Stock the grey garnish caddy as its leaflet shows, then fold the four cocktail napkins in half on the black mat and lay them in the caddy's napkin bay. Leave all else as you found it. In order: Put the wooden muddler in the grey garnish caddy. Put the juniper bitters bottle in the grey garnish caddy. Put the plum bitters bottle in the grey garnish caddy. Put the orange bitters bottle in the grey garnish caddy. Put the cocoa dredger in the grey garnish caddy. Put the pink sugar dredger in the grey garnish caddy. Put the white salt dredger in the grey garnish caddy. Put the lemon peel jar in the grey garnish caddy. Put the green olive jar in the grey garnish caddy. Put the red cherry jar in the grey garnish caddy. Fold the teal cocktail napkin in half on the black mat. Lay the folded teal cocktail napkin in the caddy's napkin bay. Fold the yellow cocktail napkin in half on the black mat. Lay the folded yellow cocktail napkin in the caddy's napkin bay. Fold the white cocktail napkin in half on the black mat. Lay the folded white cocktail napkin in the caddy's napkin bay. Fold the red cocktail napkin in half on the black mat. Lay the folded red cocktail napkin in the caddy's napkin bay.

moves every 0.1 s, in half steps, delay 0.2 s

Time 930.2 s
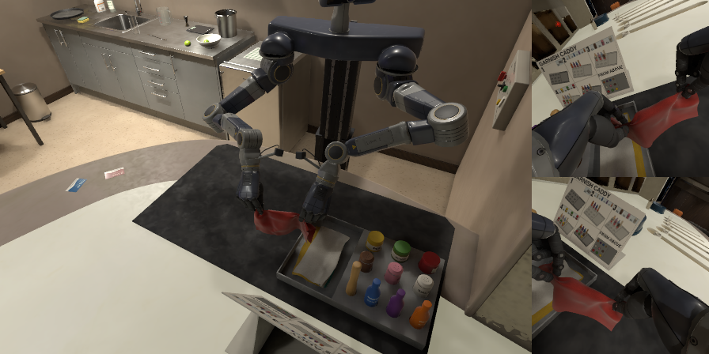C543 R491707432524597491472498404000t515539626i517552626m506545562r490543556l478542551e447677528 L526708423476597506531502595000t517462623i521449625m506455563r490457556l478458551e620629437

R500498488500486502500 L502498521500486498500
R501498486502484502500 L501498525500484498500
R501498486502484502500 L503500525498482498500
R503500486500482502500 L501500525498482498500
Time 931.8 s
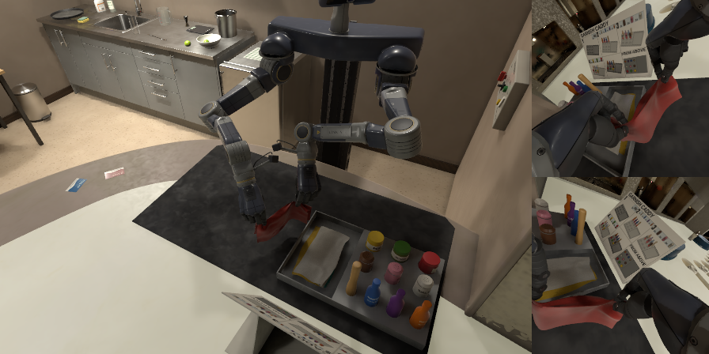C543 R494709421516599502523498403000t514540625i517552626m506545562r490543556l478542551e446668516 L522709442485599495480502598000t516462623i521448625m506455563r490457556l478458551e590639436

R514512492499484506500 L493510515501486494500
R514514490499486506500 L493514513501486496500
R516516491497486506500 L492518511501486496500
R518518493497486504500 L492520509503486494500
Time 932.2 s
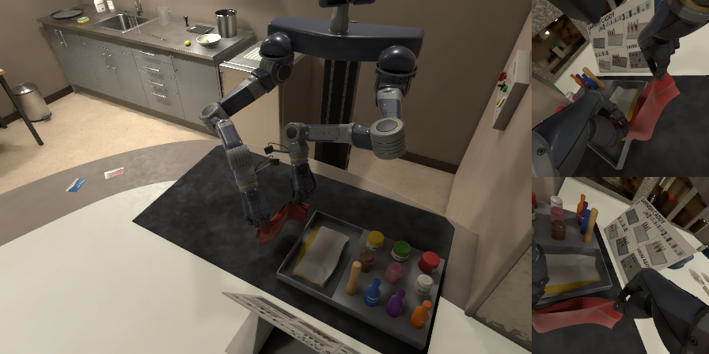C543 R496712419512599502533498406000t514540625i517552626m506545562r490543556l478542551e448668513 L520711445490599495471502596000t516462623i521448625m506455563r490457556l478458551e584640438

R516520493497488504500 L494520509503488494500
R513518494497490504500 L494518509501490496500
R513516496499490504500 L497516507500490498500
R511510498499494504500 L499510506500494498500
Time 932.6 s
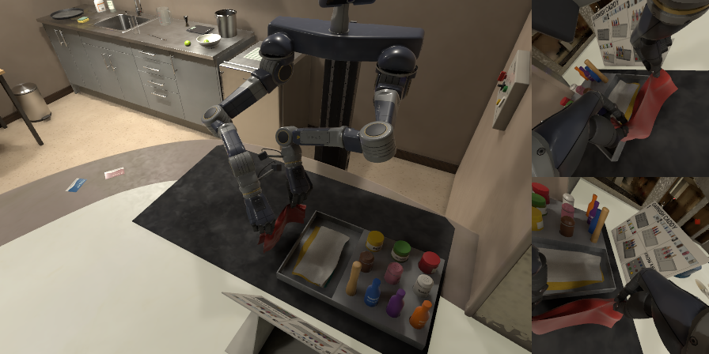C543 R499716417509600501542498409000t513540625i517552626m506545562r490543556l478542551e450669511 L519716446494600495461502592000t516462623i521448625m506455563r490457556l478458551e578645440

R508506500500496502500e504494491 L499506504500496498500
hold
R502498500
hold
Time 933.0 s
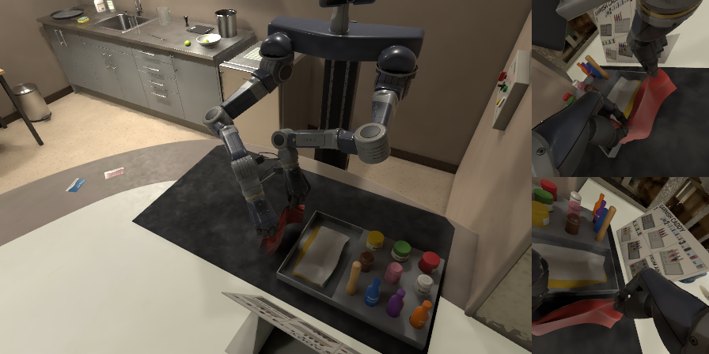C543 R500718416507600502546498411000t513540625i517552626m506545562r490543556l478542551e451669509 L518718447496600495457502590000t516462623i521448625m506455563r490457556l478458551e575647441

hold
hold
hold
hold
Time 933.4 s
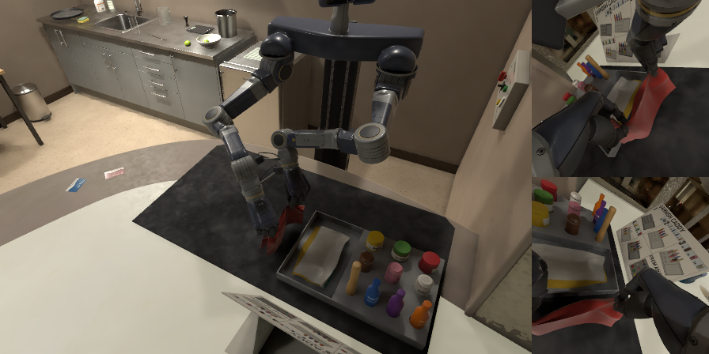C543 R500718416507600502546498411000t513540625i517552626m506545562r490543556l478542551e451669509 L518718447496600495457502590000t516462623i521448625m506455563r490457556l478458551e574647441

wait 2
R504500499 L504502501
R509504498498500502500 L508504500
R513506494 L513506496
R518508493 L518508493502500500500
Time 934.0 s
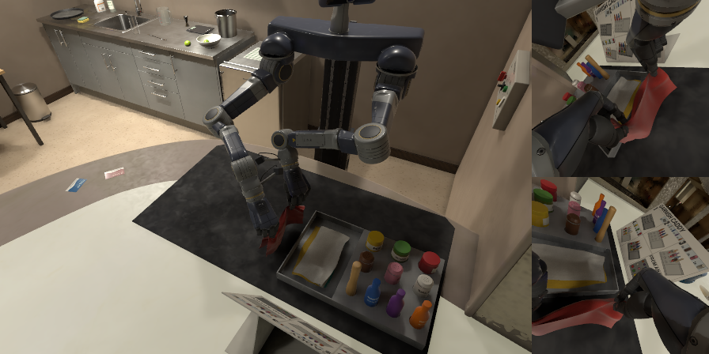C543 R500718416507600501546498411000t513540625i517552626m506545562r490543556l478542551e452669508 L518719447496600495457502590000t516462623i521448625m506455563r490457556l478458551e575647441

R522510490500500502500 L522512492502500498500e518498493
R525512488 L524512490
R525512488 L524512490
R525512488498500502500 L527512489
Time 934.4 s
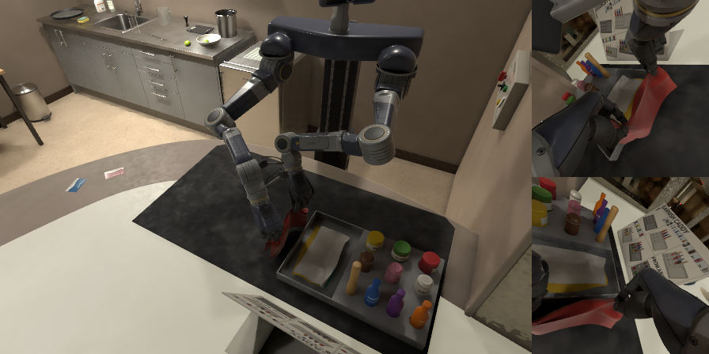C543 R505721413505600501546498411000t513540625i517552626m506545562r490543556l478542551e455670505 L522721444496600496457502590000t516462623i521448625m506455563r490457556l478458551e578647440

R527510487 L529512489
R529510485500500502500 L531512487
R536510484 L533512486502502498500e530496491
R536512482 L536512484e534494490
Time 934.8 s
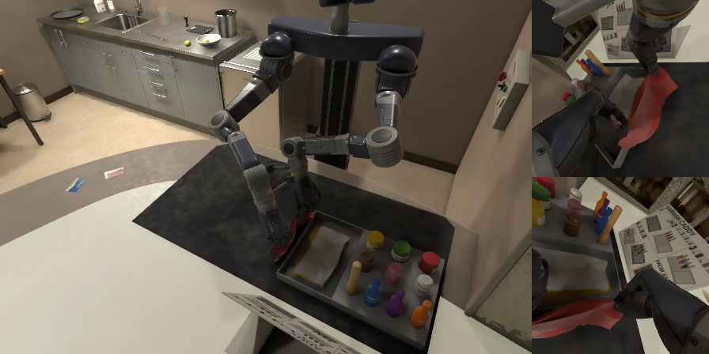C543 R510724410505600500546498411000t513540625i517552626m506545562r490543556l478542551e459670501 L528724441496600496457502590000t516462623i521448625m506455563r490457556l478458551e584648438

R536512484 L536510482e534498492
R533510486498500502500 L534512484e532500494
R529510485 L529512487e525502497
R527514487 L527514489e521502498
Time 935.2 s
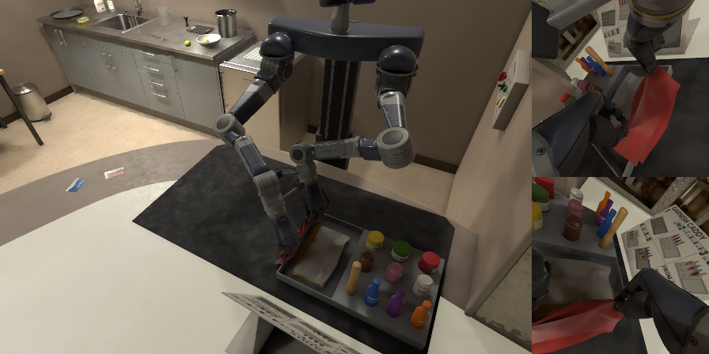C543 R517727406504600500546498411000t513540625i517552626m506545562r490543556l478542551e463670497 L534727438497600498457501590000t516462623i521448625m506455563r490457556l478458551e590648437

R527514487 L527514489500500498500
R527514487 L525514488
R527514489 L522514490
R522512492500502502500 L520512493
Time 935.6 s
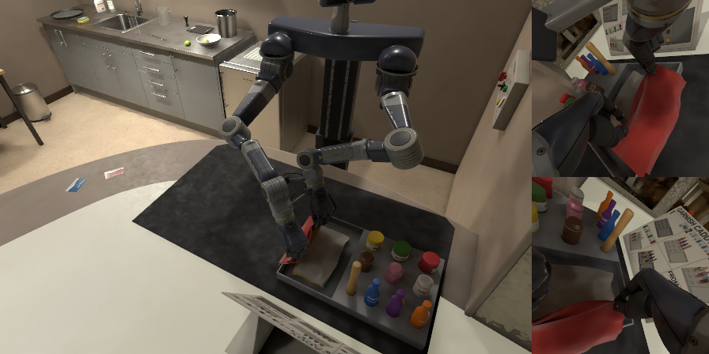C543 R523730402504600500547498412000t513540625i517552626m506545562r490543556l478542551e470671492 L541730434498600498457501590000t516462623i521448625m506455563r490457556l478458551e596648436

R515508495 L515508497
R511504498 L511504498
L504502501
hold
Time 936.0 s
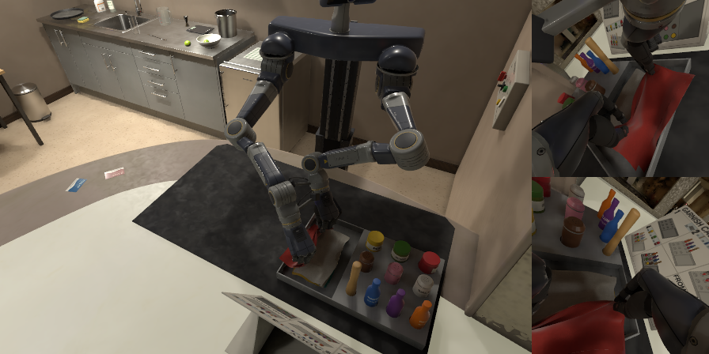C543 R527733400503600500546498411000t513540625i517552626m506545562r490543556l478542551e474671490 L544733432498600498457501590000t516462623i521448625m506455563r490457556l478458551e600649436

R500498502
hold
L502498502
R504500501 L504500501
R507504497 L508504500
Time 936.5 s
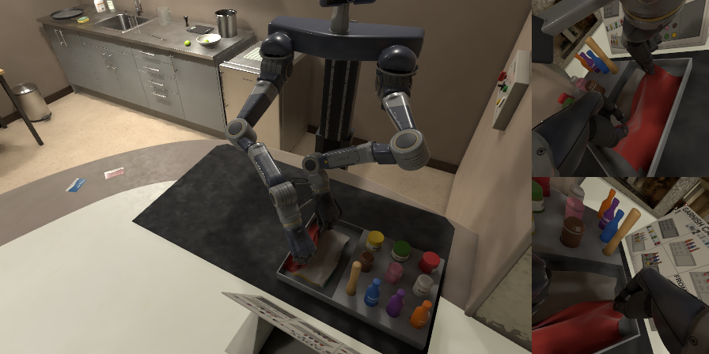C543 R527733400503600500546498411000t513540625i517552626m506545562r490543556l478542551e474671490 L544733432498600498457501590000t516462623i521448625m506455563r490457556l478458551e600649436

R513508494 L513510496
R518512493 L516512493502500500500
R522514492502498502500 L520514492e516498499
R522514490 L522514492e516498499
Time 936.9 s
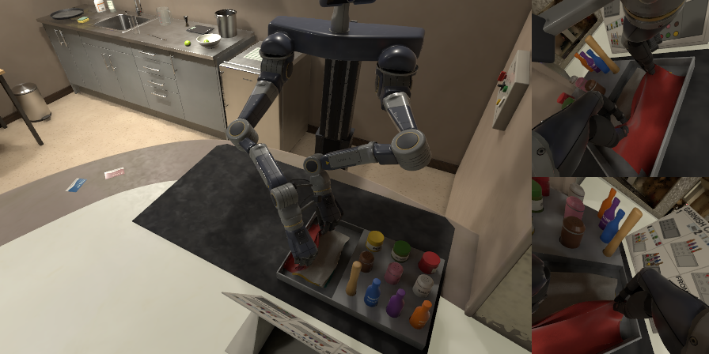C543 R529734399503600500546498411000t513540625i517552626m506545562r490543556l478542551e477671489 L546734431498600498457501590000t516462623i521448625m506455563r490457556l478458551e602650436

R522512490 L520512492500498500500e512500500
R520510492 L520512493
R518508493 L515510495
R518508493 L515510495
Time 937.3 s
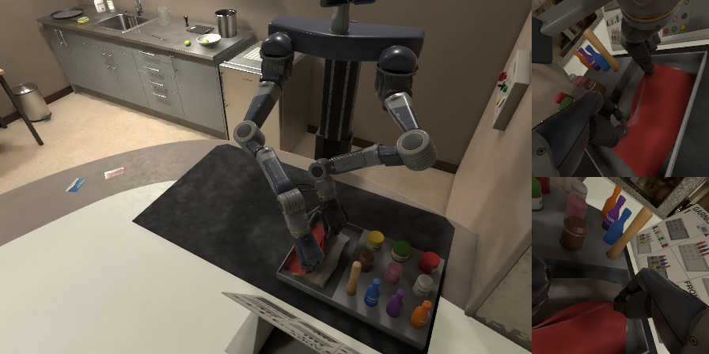C543 R534738396502600501547500412000t513540625i517552626m506545562r490543556l478542551e484671486 L550737428498600499456500590000t516462623i521448625m506455563r490457556l478458551e605649436

R518508493 L515510495500500498500
R518508493 L515508495
R518506493 L513506496
R515504495 L511506496
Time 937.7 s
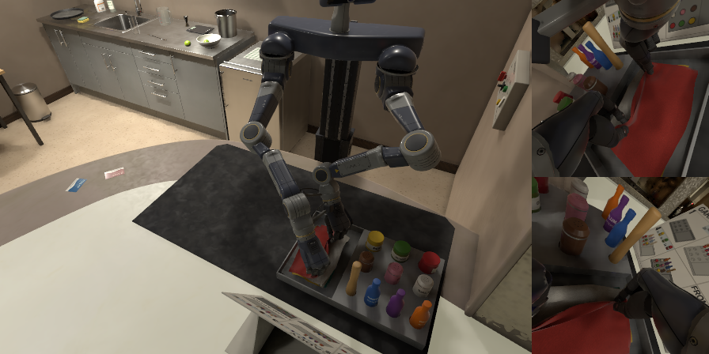C543 R538740394502600501547500412000t513540625i517552626m506545562r490543556l478542551e490671484 L554740427499600499456500590000t516462623i521448625m506455563r490457556l478458551e608650436

R511502498 L509504498
R504502499 L506502499
hold
R499498504
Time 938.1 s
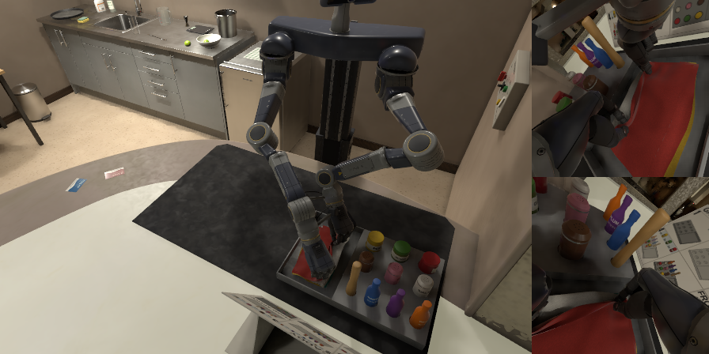C543 R541741393502600501547500412000t513540625i517552626m506545562r490543556l478542551e493671483 L556741425499600499456500590000t516462623i521448625m506455563r490457556l478458551e609650436

hold
hold
R498498500494500499500t504523491 L500500502494502497500i499515493
R498498498491502496500t503515494i502487495m500500503r500499502l500499501 L498502500489502496500t500489496i498510495m500501502r500501502l501501501
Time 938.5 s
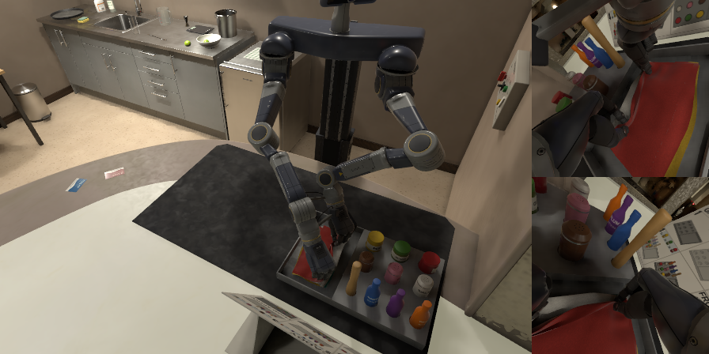C543 R541742392502600501547500412000t513540625i517552626m506545562r490543556l478542551e494671483 L556741425499600499456500590000t516462623i521448625m506455563r490457556l478458551e610650436

R498498500489502494500t502502498i500501499m500499506r500499504l501499502 L498502502489500494500t499499500i496500499m500502507r500501504l501503503
R498498500487500493500t502492499i499510500m500499510r500497507l501498507e482508507 L497502504487500493500t498506501i495491501m500500508r500502508l500501505e481518503
R498498502487500493500t502491499i499511499m500499508r500498507 L497502504487500493500t500508501i497490501m500499507l500501504
R499496504487500493500t501491500i499510500m500500505r500499505 L497500504487500493500i498491501m500500505e487524506
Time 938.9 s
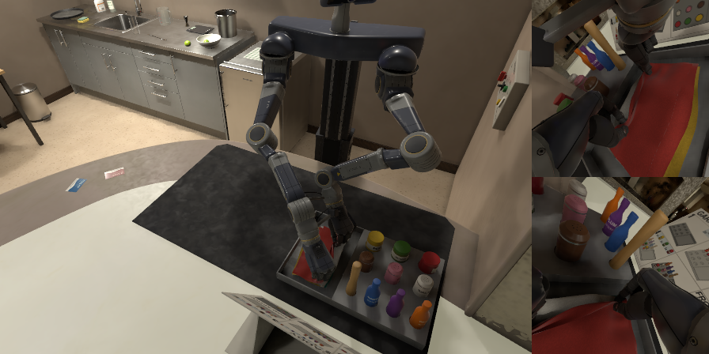C543 R541742391505600494546492412000t513539625i516554626m506544567r490542559l478541553e491673484 L556742424502600492457508590000t515462623i518446625m506457567r490459559l479460553e606653437

R499498506491500494500t500496500i499504500l500500502 L498500502491500496500i499496500m500500502r500500502l500500502
R499500506494500497500t500499500r500500502 L499502504494500497500t500501500i500499500m500501501r500500502
R501498506i500499500 Lm500500501l500500502
hold
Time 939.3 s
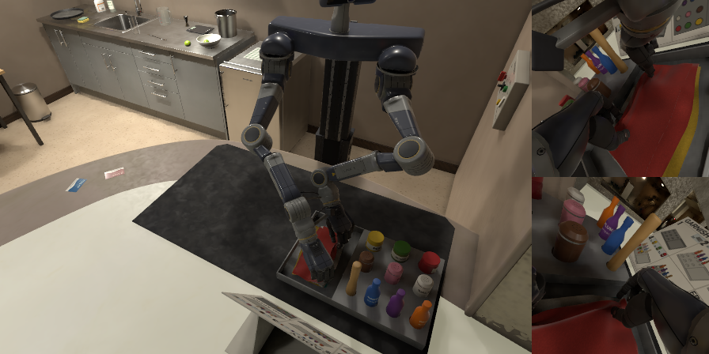C543 R541742391509599486546483413008t515530624i515563625m506544574r490540565l479540559e487675487 L556742424506599484457516589008t515469624i516437626m506456573r490460565l478460557e604656437

Ll501500501
L500498502l501500501
hold
Ll500501501
hold
R499496506 L498500502
hold
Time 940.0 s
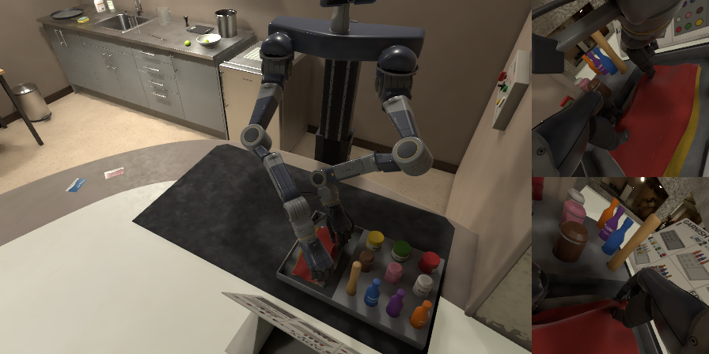C543 R541742391509598485545483413008t515530624i515563625m506544574r490540566l478540559e487675487 L556743424506598484457517589008t515469624i516437626m506456574r490460566l479460559e603656437

hold
L500498502
hold
Rt500495500i500505500 L502498502498500500500t500505500i499495500
R502500502498500500500 L502500502496500499500
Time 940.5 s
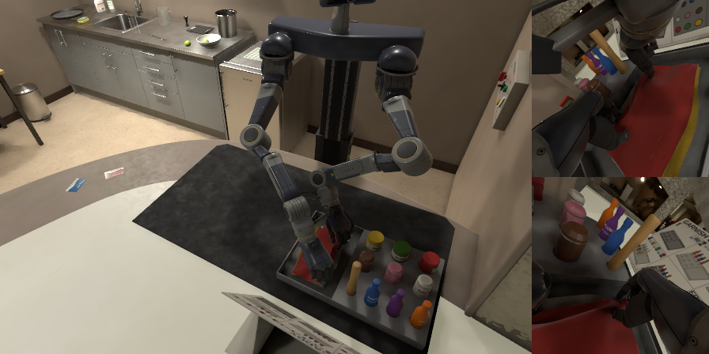C543 R541741391509598485545483413008t515530624i515563625m506544574r490540566l478540559e487675487 L556743424506598484457517589008t515469624i516437626m506456574r490460566l478461560e603656437

R500500500496500497500 L500500502496502499500
R498500502494500497500 L496498501496500499500
R495498505 L493498503496500499500
R495496507 L491498504
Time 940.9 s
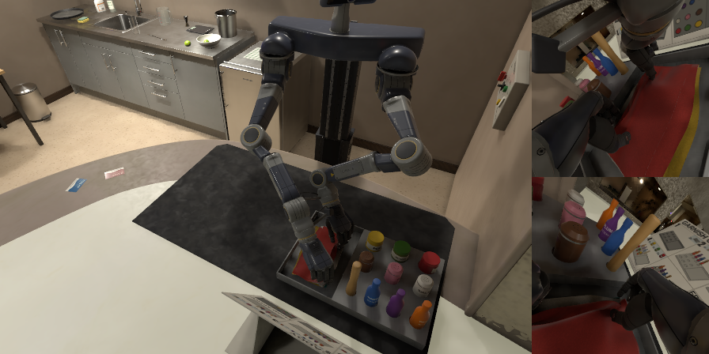C543 R541742390510598483545480413015t515526624i516567625m506544574r490540566l478540559e487676487 L556743424507598481458520589015t515474624i515432626m506456574r490460566l478461560e602657438

R493496507 L491498504
R493498507 L493498507
R493498507 L495498507
L495498505
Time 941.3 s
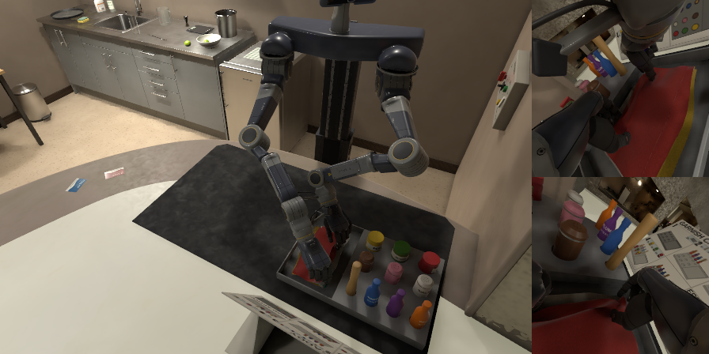C543 R540742391511598482545480413015t515526624i516567625m506544574r490540566l478540559e485676488 L554743425507598480458521588015t515474624i515432626m506456574r490460566l478461560e601658438

hold
hold
hold
R501494504498500500500 L502496500
R504488503 L504490499500500498500
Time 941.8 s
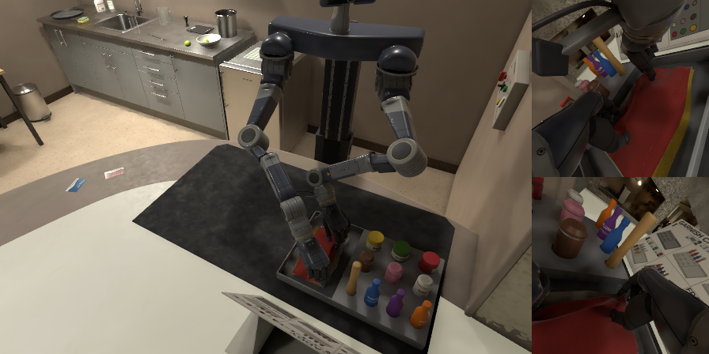C543 R539742391511598483545480413015t515526624i516567625m506544574r490540566l478540559e485676489 L553743425507598480458521588015t515474624i515432626m506456574r490460566l478461560e600658438

R506488501 L509488498
R511488498 L511490496
R513492496 L515492495
R515494497 L515496495
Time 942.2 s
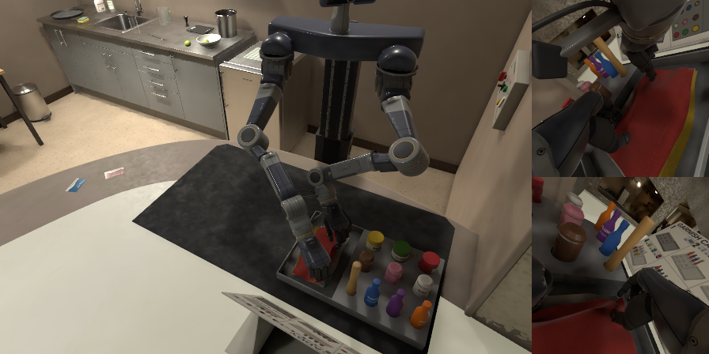C543 R540740391511598482545479413015t515526624i516567625m506544574r490540566l478540559e485676488 L555741424508598481458521588015t515474624i515432626m506456574r490460566l478461560e602656437

R515496497 L515498495
R513498496 L515498495e509490498
R511496498 L511496496
R506492501 L507494497
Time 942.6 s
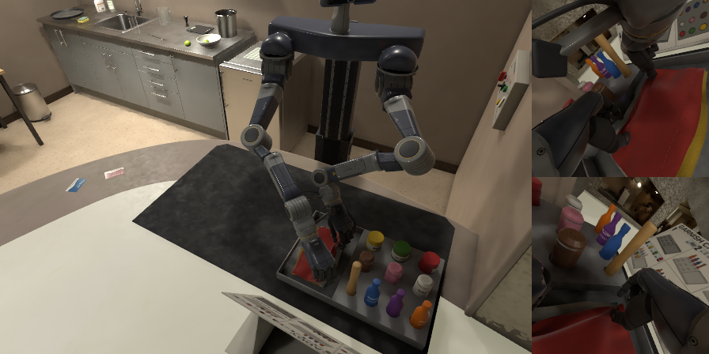C543 R544739389511598482545479413015t515526624i516567625m506544574r490540566l478540559e488675486 L558740422508598481458521588015t515474624i515432626m507456574r490460566l478461560e605655437

R504488503 L504490501
R501484504 L500484502
R495480507 L495478505
R488476510 L490474508
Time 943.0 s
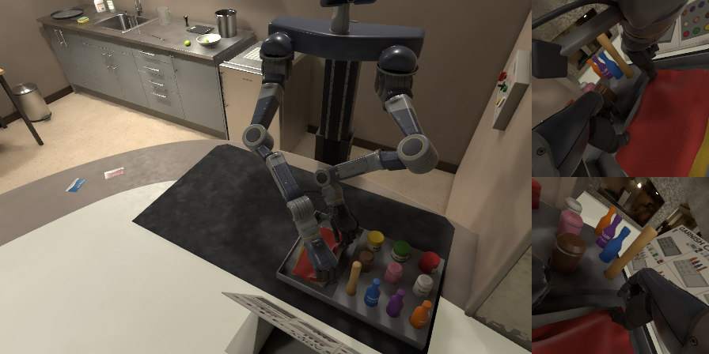C543 R545738388511598482545479413015t515526624i516567625m506544574r490540566l478540559e489674486 L559739421508598481458521588015t515474624i515432626m506456574r490460566l478461560e606654437

R486476512 L484474511
R483478513 L481476513
R485484514 L484482511
R488488510 L488488510e486496499
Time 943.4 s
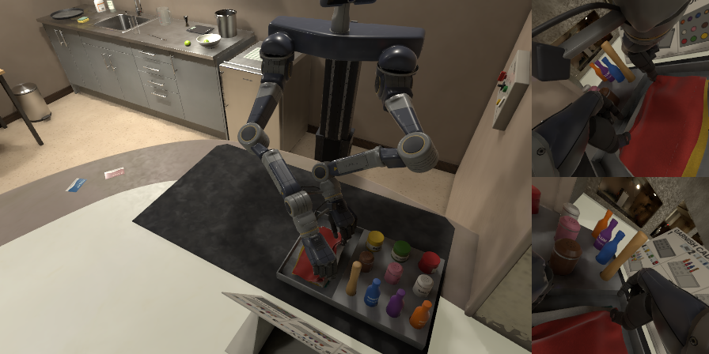C543 R542733390511598482545479413015t515526624i516567625m506544574r490540566l478540559e485673487 L557734423508598481458521588015t515474624i515432626m506456574r490460566l478461560e606652436

R495494507 Le488496500
L497498504
R501498504
hold
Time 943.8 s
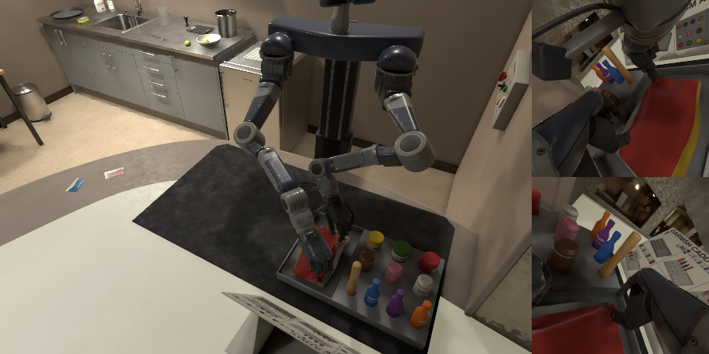C543 R540732391511598482545479413015t515526624i516567625m506544574r490540566l478540559e481673488 L555732424508598481458521588015t515474624i515432626m507456574r490460566l478461560e603651436

R499498506t500495500i499505500 Lt500504500i500496500
R492492509t500487500i499514500 L497494506t500512500i500488500
R486488512502502500500t500480500i500521500 L494488511502502502500t500520500i500480500
R472480517506506501500t500475500i500524500e475488505 L490480519503504505500t500525500i500476500
R461472523508506501500t501478500i501521500e464486509 L487472524503506505500t500524499i500477498
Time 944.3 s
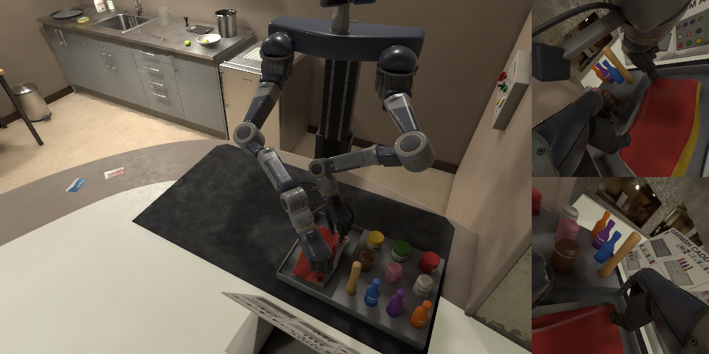C543 R539731392511598482545479413028t515517624i515577625m506544574r490540566l478540559e479673489 L554731425508598481458521589027t515482624i515424626m506456574r490460566l478461560e603650436

R452466528508508501500t500484499i500514499e456488516 L485468528505510505500t500518498i500483497
R447466531508510500500t500491498i500508498e456490520 L482466529506510503500i500491498
R447466533508510500500e457492524 L485466528506510503500
R449470535506510501500e459492525 L487470526505512505500
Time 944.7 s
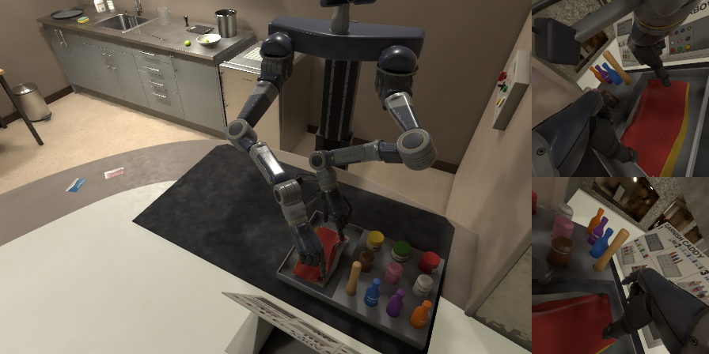C543 R530725396509599487540484410068t515491624i515603625m506544574r490540566l478540559e470671492 L551725429503599484463516591069t515510623i515396624m506456574r490460566l478461560e604647435

R453474534506512501500t500499500 L492474523505514505500t500501500
R455476534506514499500 L496476520504514503500
R454476538506516499500 L499478516504516503500
R451478544506518499500 L499478514504518503500
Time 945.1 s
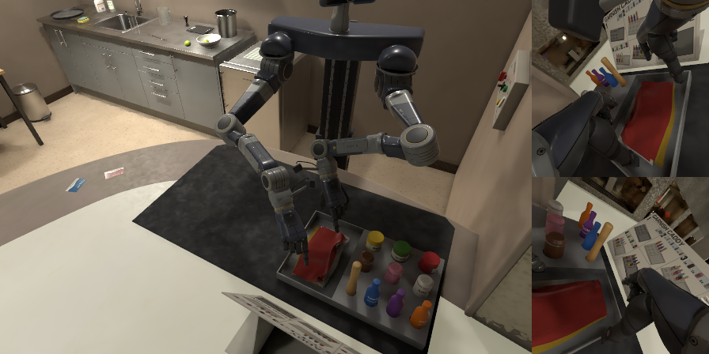C543 R520720403508599490533488406070t515488623i515601625m506544574r490540566l478540559e463670497 L549720434499599487470512595072t515512623i515394624m506456574r490460566l478461560e606644435

R450480548504520499500e464500538 L500478512504520503500
R452480550504522501500 L500478510504522503500e526468501
R454478552504522501500 L500480510504522503500
R455478555504520499500 L500480508504522503500
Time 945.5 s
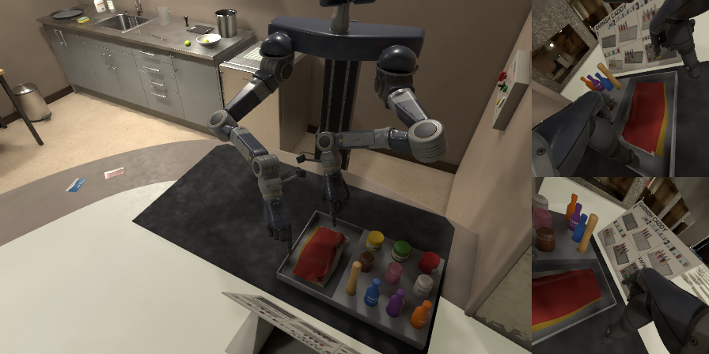C543 R508714413508599492518491402070t515488623i515601625m506544574r490540566l478540559e453671508 L548714437495599491485508599072t515513623i515394624m506456574r490460566l478461560e611638435

R457480555504520499500 L501480506504520501500
R459480555504518501500 L499480508502518500500
R461480558504516501500e477500545 L496478509502518500500
R460480562504516501500e477498547 L496478511502518500500
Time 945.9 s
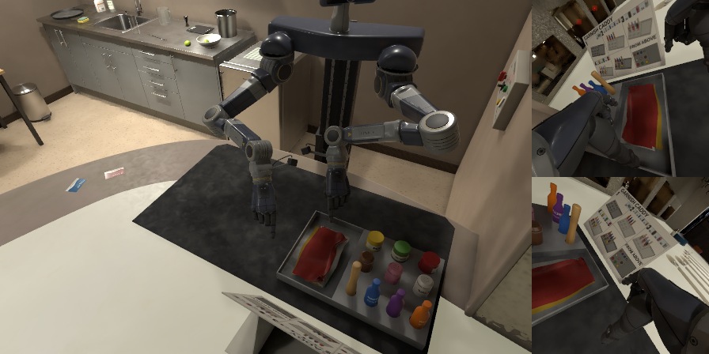C543 R499710423508599493504493400070t515488623i515601625m506544574r490540566l478540559e449672516 L548711438493600494499506600072t515513623i515394624m506456574r490460566l478461560e616634436

R457478565504518501500e478500553 L497476514502518500500
R456476569502518500500e481500559 L497476516502518498500
R458476573502516500500 L495476515500516498500
R459476578504516501500 L495476515500516500500e509474506
